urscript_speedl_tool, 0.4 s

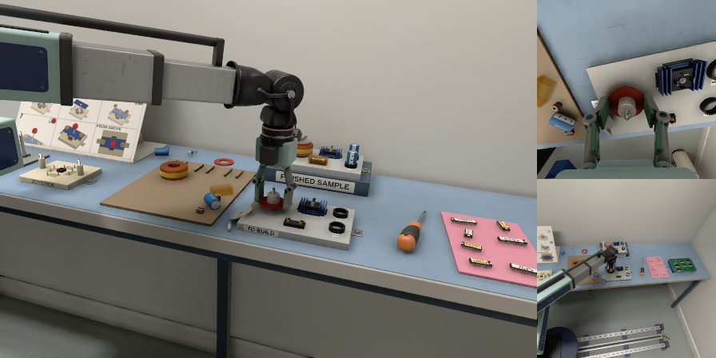R 30 349 745, 0 100 0, 91 0 -42, 53. Base. Camera 388, 2 38 93, 100 -6 0

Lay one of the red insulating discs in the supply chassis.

speedl(in_tool([0.000, 0.000, 0.016, 0.00, 0.00, 0.00]), a=5)
rq_move(116)
set_base([0.000, 0.000, 0.000])
